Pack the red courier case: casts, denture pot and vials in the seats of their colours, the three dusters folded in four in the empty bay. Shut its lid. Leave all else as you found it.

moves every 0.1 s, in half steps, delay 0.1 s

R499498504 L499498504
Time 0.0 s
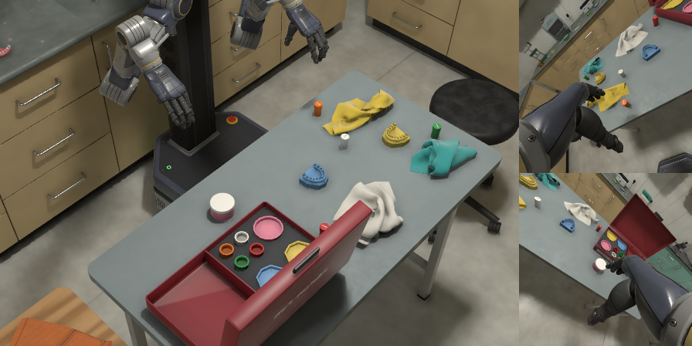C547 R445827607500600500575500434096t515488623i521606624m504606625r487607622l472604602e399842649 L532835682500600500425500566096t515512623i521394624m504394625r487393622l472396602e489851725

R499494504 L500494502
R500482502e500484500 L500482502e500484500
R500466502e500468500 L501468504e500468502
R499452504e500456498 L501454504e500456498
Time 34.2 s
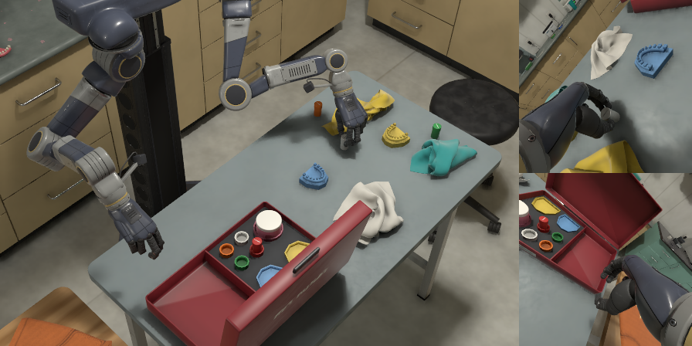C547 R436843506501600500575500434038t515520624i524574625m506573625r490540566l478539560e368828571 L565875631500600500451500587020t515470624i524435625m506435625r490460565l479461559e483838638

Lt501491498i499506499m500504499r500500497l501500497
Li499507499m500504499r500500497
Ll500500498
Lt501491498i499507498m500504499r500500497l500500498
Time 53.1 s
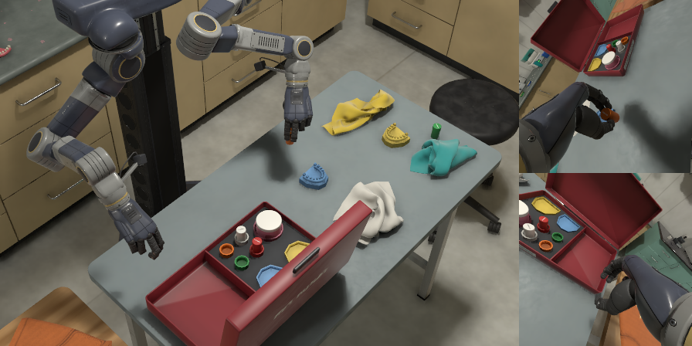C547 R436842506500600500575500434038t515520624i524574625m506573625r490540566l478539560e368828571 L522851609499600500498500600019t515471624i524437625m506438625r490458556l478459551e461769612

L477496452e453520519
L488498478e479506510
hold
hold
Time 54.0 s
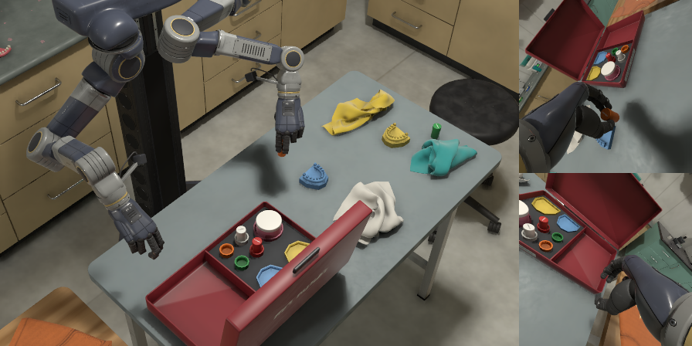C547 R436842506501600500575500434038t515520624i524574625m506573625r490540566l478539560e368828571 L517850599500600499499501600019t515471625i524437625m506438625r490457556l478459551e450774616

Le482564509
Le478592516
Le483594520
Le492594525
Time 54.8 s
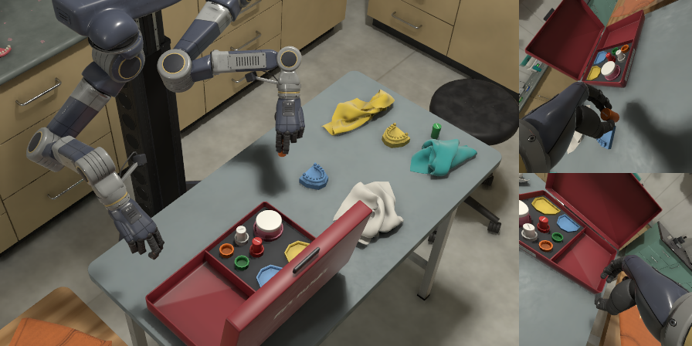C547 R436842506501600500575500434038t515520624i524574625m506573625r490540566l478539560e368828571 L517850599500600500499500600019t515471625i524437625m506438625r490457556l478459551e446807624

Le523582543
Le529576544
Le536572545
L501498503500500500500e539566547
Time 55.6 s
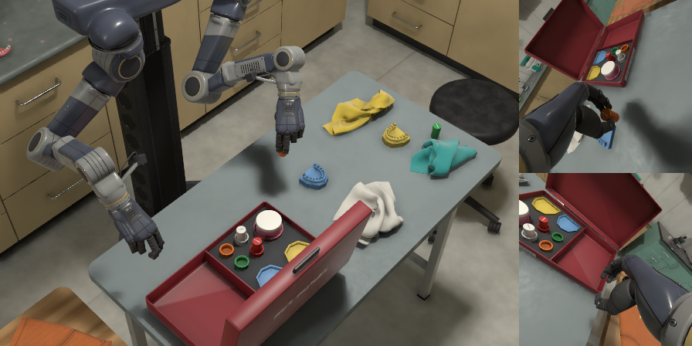C547 R436842506501600500575500434038t515520624i524574625m506573625r490540566l478539560e368828571 L517850599500600500499500600019t515471625i524437625m506438625r490457556l478459551e460839644

Le547536544
Le547530540
Le543524535
hold
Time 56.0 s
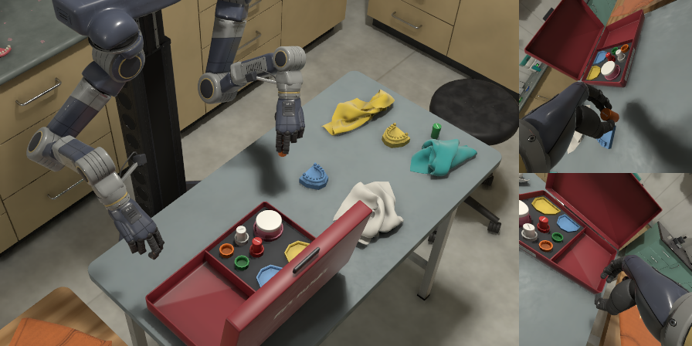C547 R436842506501600500575500434038t515520624i524574625m506573625r490540566l478539560e368828571 L517850599500600500499500600019t515471625i524437625m506438625r490457556l478459551e470847654

hold
hold
L492498489500502500500
L482498473
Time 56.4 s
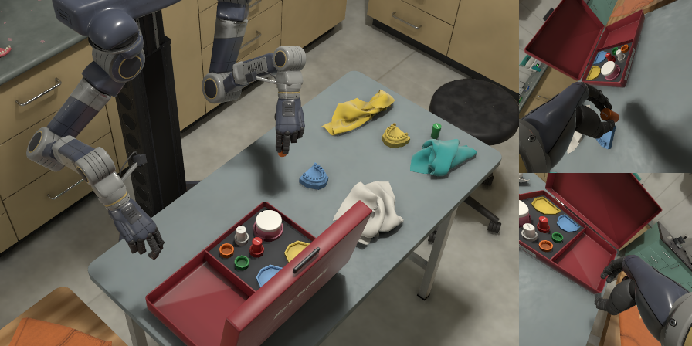C547 R436842506501600500575500434038t515520624i524574625m506573625r490540566l478539560e368828571 L517850598500600500499500600019t515471625i524437625m506438625r490457556l478459551e473849656

L475500461500502500500t501488496i499505499m500505498
L471500452
L466498443498502499500
L463498436
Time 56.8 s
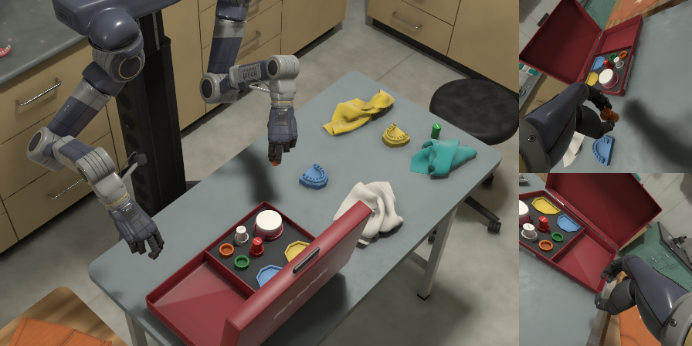C547 R436842506500600500575500434038t515520624i524574625m506573625r490540566l478539560e368828571 L511850588500600500501500600018t515471624i524437625m506437625r490457556l478459551e471847654

L457498429500502500500
L456498424499502502500
L455498421497502501500
L456498419498502499500e480472463
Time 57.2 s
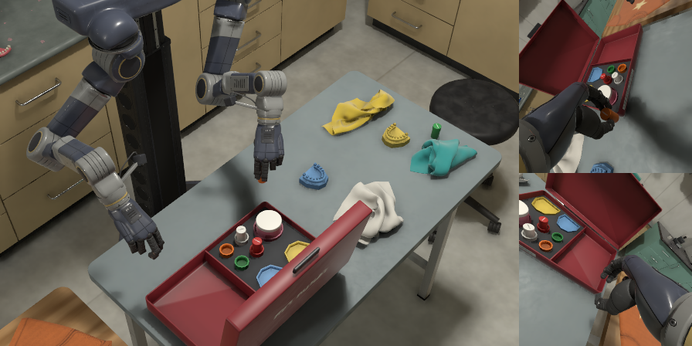C547 R436842506500600500575500434038t515520624i524574625m506573625r490540566l478539560e368828571 L502850572499600500502500600018t515471624i524437625m506437625r490457556l478459551e468843647

L456498419498502499500e481468459
L454498418498502499500e486468461
L457498422498502499500e490466461
L461498426
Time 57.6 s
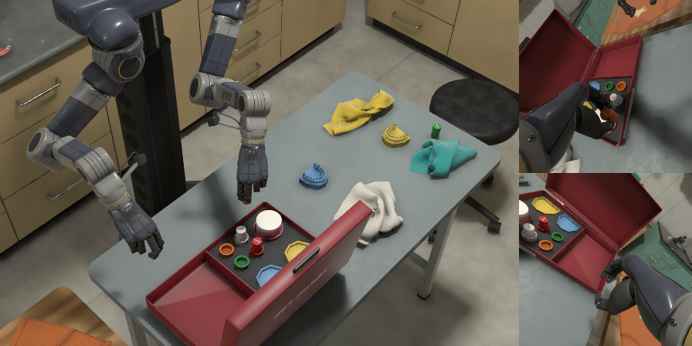C547 R436842506501600500575500434038t515520624i524574625m506573625r490540566l478539560e368828571 L492850553500600501504499600018t515471624i524437625m506437625r490457556l478459551e465837639

L465498433497502501500
L469500437
L476506441
L481512445498500499500
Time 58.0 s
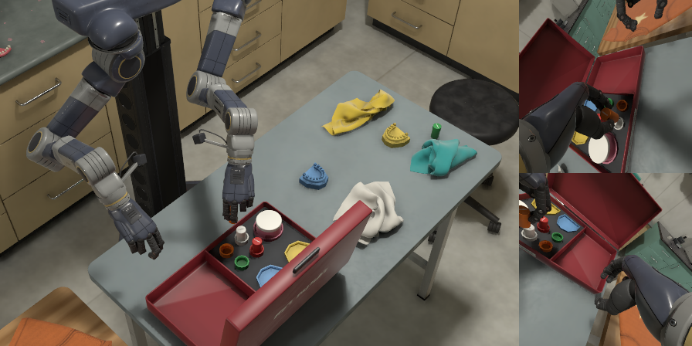C547 R436842506500600500575500434038t515520624i524574625m506573625r490540566l478539560e368828571 L485850537500600500505500600018t515471624i524437625m506437625r490457556l478459551e464829631

L485520454
L489526465
L496532482
L499538497
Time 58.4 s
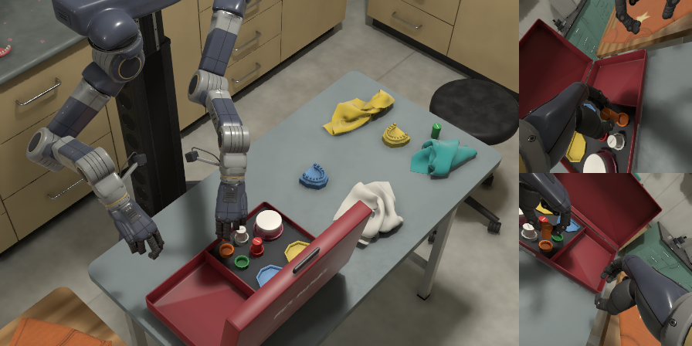C547 R436842506501600500575500434038t515520624i524574625m506573625r490540566l478539560e368828571 L481855528500600500505500600018t515471624i524437625m506437625r490457556l478459551e466824626

L500536504
L502530505
L501516503
hold
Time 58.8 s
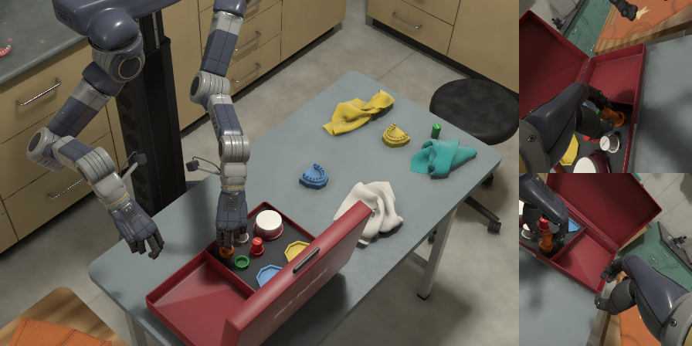C547 R436842506501600500575500434038t515520624i524574625m506573625r490540566l478539560e368828571 L482863528500600500505500600018t515471624i524437625m506437625r490457556l478459551e467826627

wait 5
L500498504
hold
hold
L498502504
L498508504
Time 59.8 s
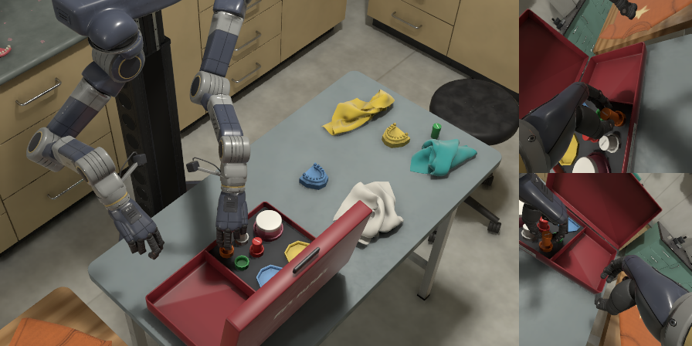C547 R436842506501600500575500434038t515520624i524574625m506573625r490540566l478539560e368828571 L482863528500600500505500600018t515471624i524437625m506437625r490457556l478459551e467827627

L498512504
L498512504
L500512504e496498498
L501510503
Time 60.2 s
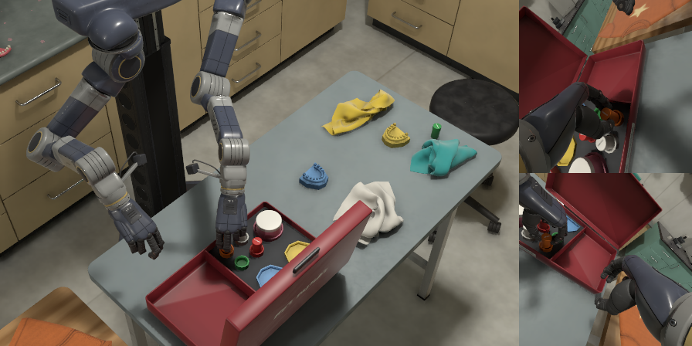C547 R436842506501600500575500434038t515520624i524574625m506573625r490540566l478539560e368828571 L481865528500600500505500600018t515471624i524437625m506437625r490457556l478459551e467827628

L499508502
L499508502
hold
L500500504
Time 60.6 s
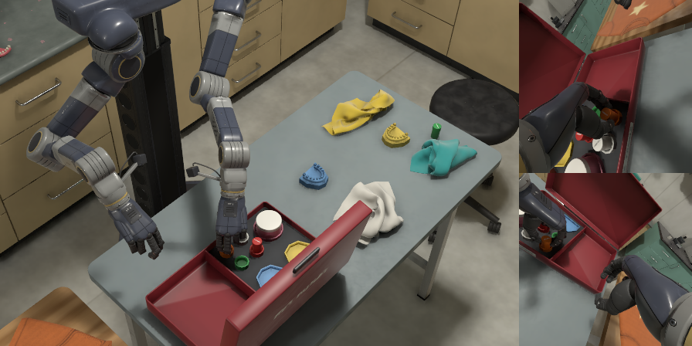C547 R436842506500600500575500434038t515520624i524574625m506573625r490540566l478539560e368828571 L481868528500600500505500600018t515471624i524437625m506437625r490457556l478459551e467827628

hold
hold
Lt500492498i499504499m500505499
Lt500497500i500502500m500502500
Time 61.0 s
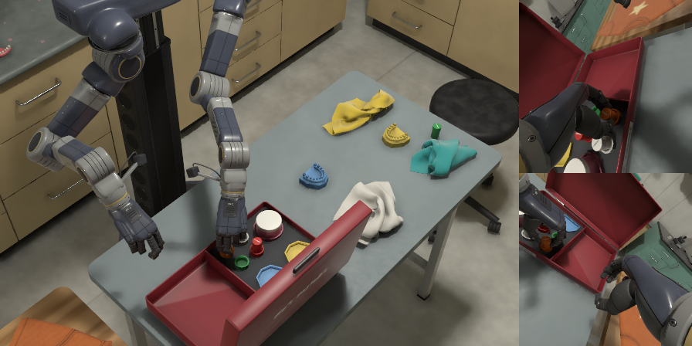C547 R436842506501600500575500434038t515520624i524574625m506573625r490540566l478539560e368828571 L481868528500600500505500600018t515471624i524437625m506437625r490457556l478459551e466828629

Lt500501500i500499500m500499500
Lt500502500i500498500m500498500
Lt500503500i500496500m500497500
Lt500504500i500496500m500496500
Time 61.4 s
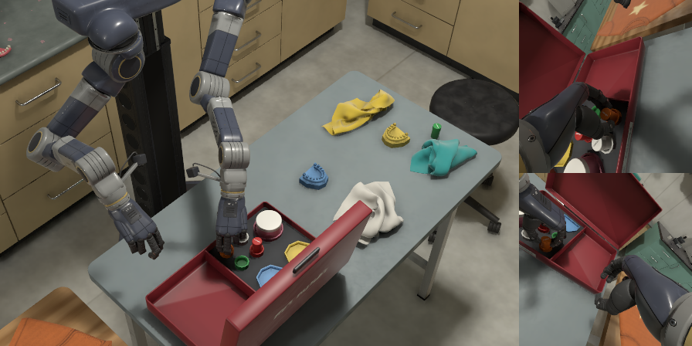C547 R436842506501600500575500434038t515520624i524574625m506573625r490540566l478539560e368828571 L481868528500600500505500600022t514473624i524436626m506436626r490457556l478459551e466828629

Lt500506500i500492500m500492499r500502504l500500503
Lr500501504l500501503
Lr500502507l501502506
Lt501501500l500501503
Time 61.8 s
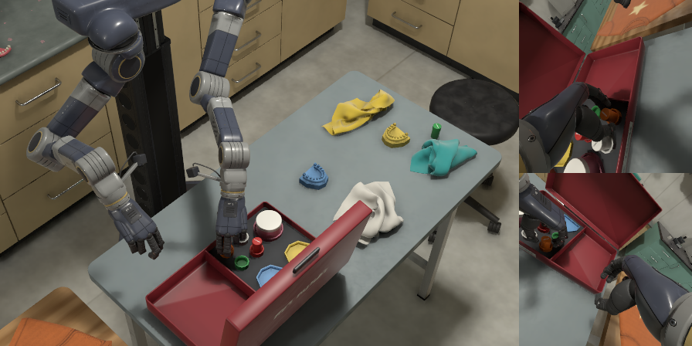C547 R436842506501600500575500434038t515520624i524574625m506573625r490540566l478539560e368828571 L481868528500600500505500600035t514478624i524428626m507428625r490459559l478459553e466828629

Lr500500503l500500503
Lr500500502l500500502
Lr500500502
Lr500500502
Ll501500501
L501494503r500500501
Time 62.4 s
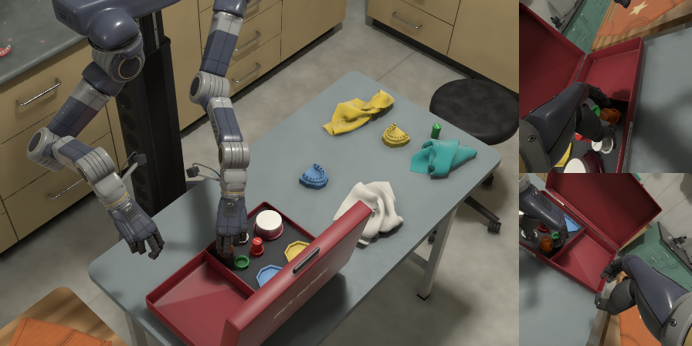C547 R436842506501600500575500434038t515520624i524574625m506573625r490540566l478539560e368828571 L481868528500600500505500600037t515479624i524427626m507427625r490460565l478460558e467828629

L501472503
L499448502l500500501
L499438502
L501442503
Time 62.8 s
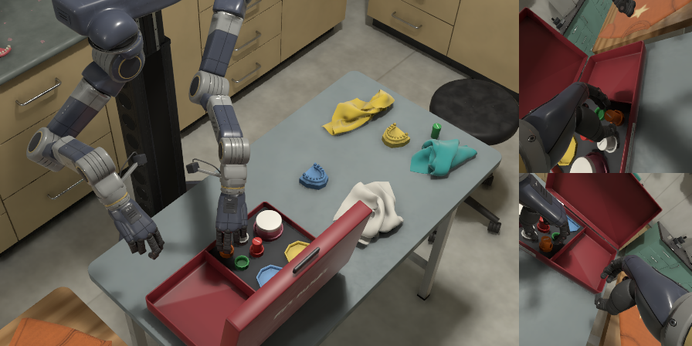C547 R436842506500600500575500434038t515520624i524574625m506573625r490540566l478539560e368828571 L481862528500600499505501600037t515479624i524427626m507427625r490460566l479461559e466826628

L501464503
hold
hold
L512494517500494500500
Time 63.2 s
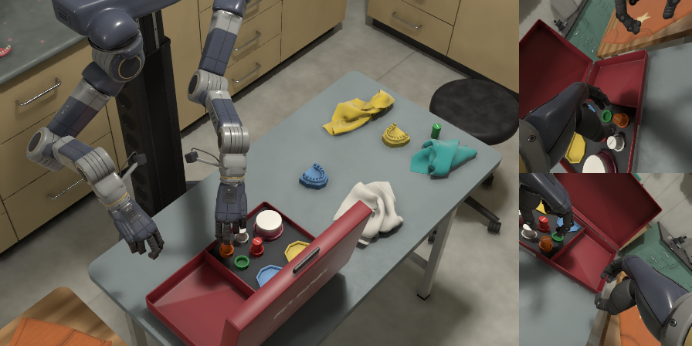C547 R436842506501600500575500434038t515520624i524574625m506573625r490540566l478539560e368828571 L481855528500600500505500600037t515479624i524427626m507427625r490460566l478461560e466824626

L522490531500488500500
L534488544500484500500
L544484554500484500500e494522521
L550484561500486500500e495522522
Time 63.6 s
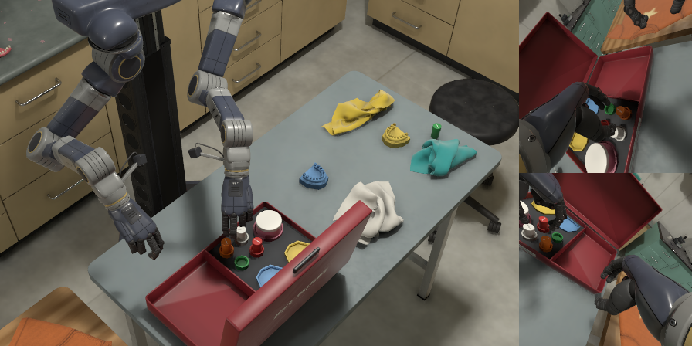C547 R436842506501600500575500434038t515520624i524574625m506573625r490540566l478539560e368828571 L486853533500600499497501600037t515479624i524427626m507427625r490460566l478461560e465828629

L553484567502486501500e501522521
L559482570502484501500
L559482570500484500500
L557486569500484500500
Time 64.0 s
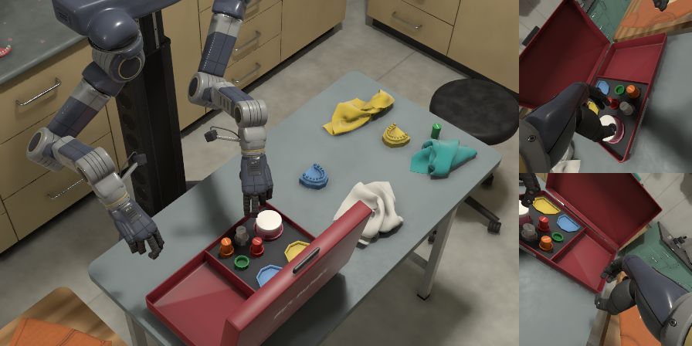C547 R436842506501600500575500434038t515520624i524574625m506573625r490540566l478539560e368828571 L498850547500600499486501599037t515479624i524427626m507427625r490460566l478461560e465833634

L556490566503486499500t500501500
L555492564503486499500
L553494563502486501500m500499500e507512513
L552496562500486500500e507510513
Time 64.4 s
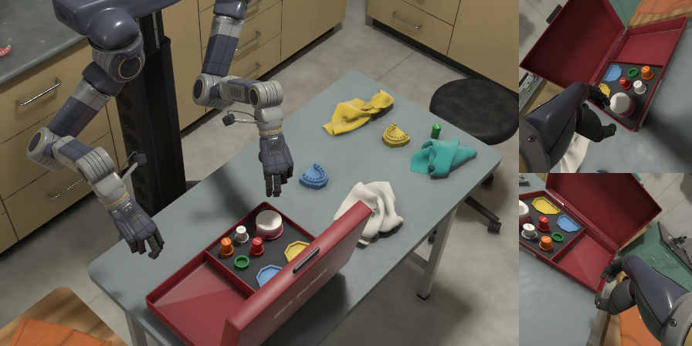C547 R436842506501600500575500434038t515520624i524574625m506573625r490540566l478539560e368828571 L510847561500600499474501597038t515480624i524427626m507427625r490460566l478461560e468838639

L553498563500486500500t500501500i500499500e511512514
L554498566500486500500e514512512
L556496566500486500500
L557498569503486499500
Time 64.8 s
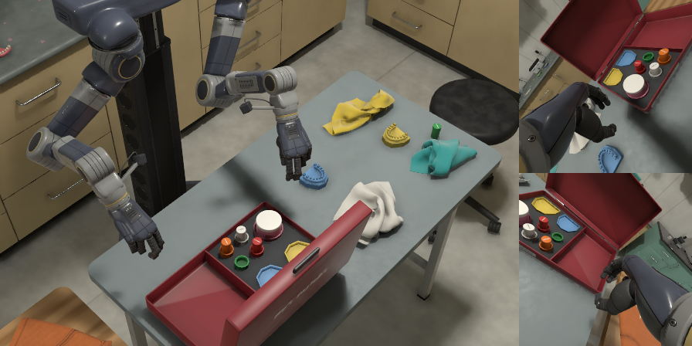C547 R436842506501600500575500434038t515520624i524574625m506573625r490540566l478539560e368828571 L522847575500600499464501593040t515481624i524426626m507426625r490460566l478461560e470841642

L559498570502486501500m500499500
L561498571500486500500
L561496571500486500500t500501500i500499500e521502499
L561498571500488500500e521498495
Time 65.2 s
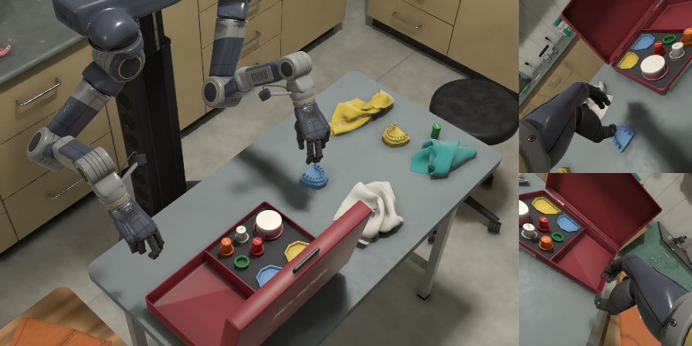C547 R436842506501600500575500434038t515520624i524574625m506573625r490540566l478539560e368828571 L535846590500600499454500589040t515481624i524426626m507425625r490460566l478461560e474843645

L561498571500486500500m500499500
L560498573500486500500
L560498573500486500500t500501500i500499500
L561498571501486498500
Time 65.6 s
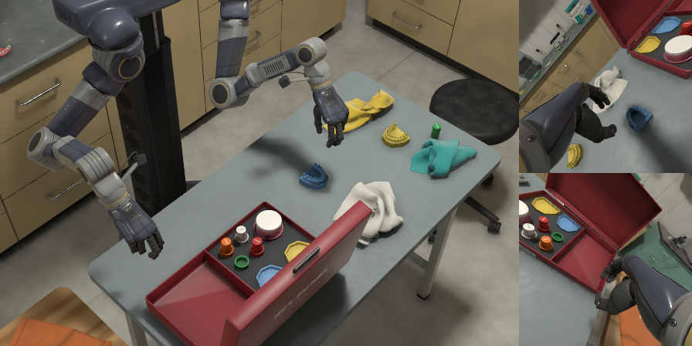C547 R436842506501600500575500434038t515520624i524574625m506573625r490540566l478539560e368828571 L548846605500600499445500584042t515481624i524425626m507424625r490460566l478461560e480843644

L561498571501486498500e539490486
L561498571500486500500e540488482
L559498570500486500500t500501500m500499500e547486488
L557498569502486501500
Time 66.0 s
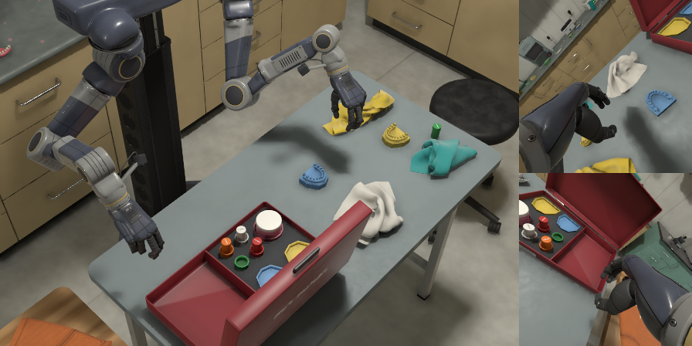C547 R436842506501600500575500434038t515520624i524574625m506573625r490540566l478539560e368828571 L562846621500600499437501577043t515482624i524424626m507424625r490460566l478461560e488841641

L556498566500486500500i500499500
L556498566501486498500
L554498566501486498500t500501500
L553498563500486500500e548482498
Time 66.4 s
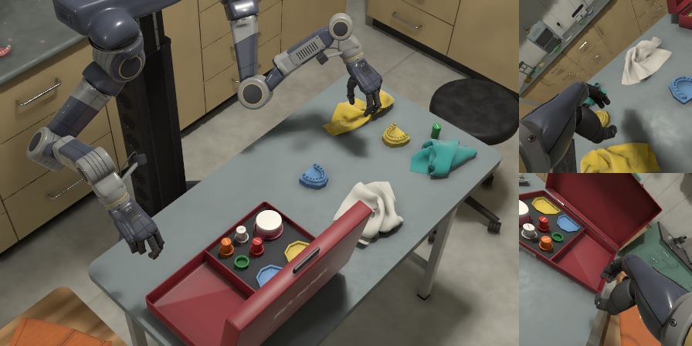C547 R436842506501600500575500434038t515520624i524574625m506573625r490540566l478539560e368828571 L574845635500600500429500570044t515483624i524423626m507423625r490460566l478461560e499839641

L552498562500486500500i500499500m500499500e547480499
L549498558501486498500e546484503
L547498557501486498500t500501500e544486506
L544498554500486500500
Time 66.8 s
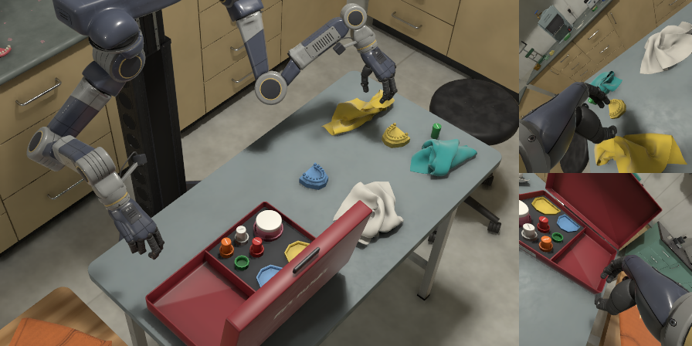C547 R436842506501600500575500434038t515520624i524574625m506573625r490540566l478539560e368828571 L586845648500600500422500562046t515484624i524422626m507422625r490460566l478461560e510835641

L544498551500486500500
L540498549501486498500
L537498546501486498500i500499500m500499500
L535498542498486499500
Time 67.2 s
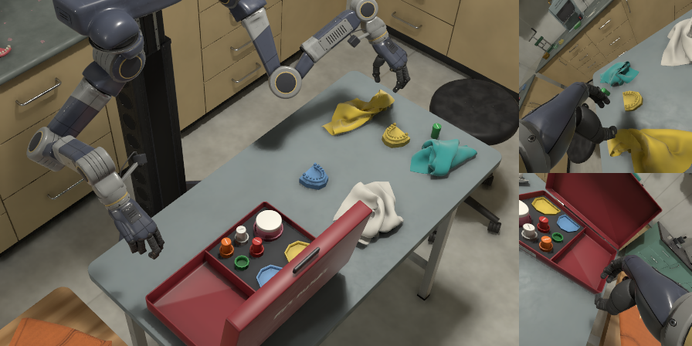C547 R436842506501600500575500434038t515520624i524574625m506573625r490540566l478539560e368828571 L596845659500600500416500554047t515484624i524422626m507422625r490460566l478461560e519832644

L532500539498486499500t500501500
L527500536500486500500
L524498532501486498500i500499500m500499500e519486503
L522498527501486498500
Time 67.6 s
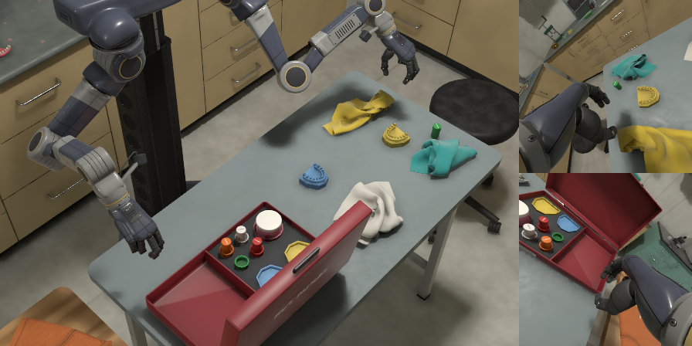C547 R436842506500600500575500434038t515520624i524574625m506573625r490540566l478539560e368828571 L603845668500600499410500544048t514485624i524422626m507421625r490460566l478461560e525829646

L518498522500488500500
L509498513500492500500
L502500505
hold
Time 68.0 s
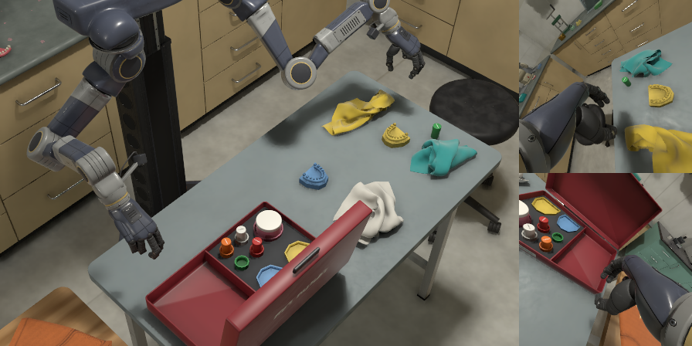C547 R436842506500600500575500434038t515520624i524574625m506573625r490540566l478539560e368828571 L607845672500600499407500536049t514485624i524421626m507421625r490460566l478461560e528827647

hold
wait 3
L498500499
hold
hold
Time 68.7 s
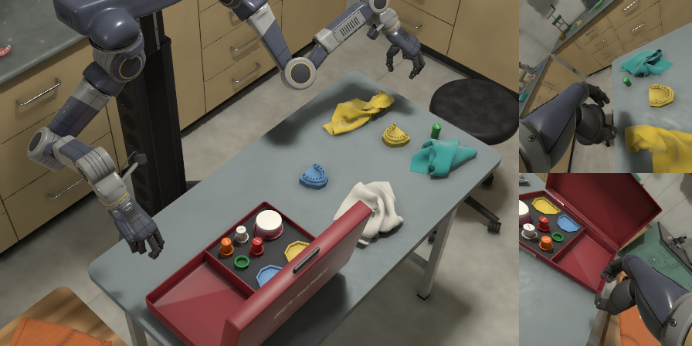C547 R436842506500600500575500434038t515520624i524574625m506573625r490540566l478539560e368828571 L607845672500600500407500536049t514485624i524421626m507421625r490460566l478461560e528827647

hold
B503498500
B513494500
B526487500
